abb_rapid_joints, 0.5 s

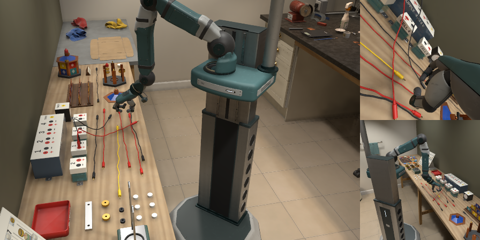R joints 71 54 126 -41 -21, 209 -432 82, -17 -16 -97, 58 -82 3, 10, tips 17 29 107, 18 65 108, 7 44 74. Torso joints 828. Base. Camera 1353 645 947, -72 -47 -50, -55 83 1
MoveAbsJ [71.3,54.4,126.1,-41.4,-20.9], vmax, fine, tool0;
g_MoveTo 9.8;
Set_thumb [17.4,29.5,106.5];
Set_index [17.5,64.6,107.7];
Set_middle [6.7,43.9,74.1];
Set_torso [828.4];
Set_base [0.0,0.0,0.0];

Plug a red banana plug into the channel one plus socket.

MoveAbsJ [80.3,62.8,123.5,-44.2,-13.3], vmax, fine, tool0;
g_MoveTo 10.0;
Set_thumb [17.3,29.4,106.6];
Set_index [17.5,64.3,107.6];
Set_middle [6.7,43.5,73.8];
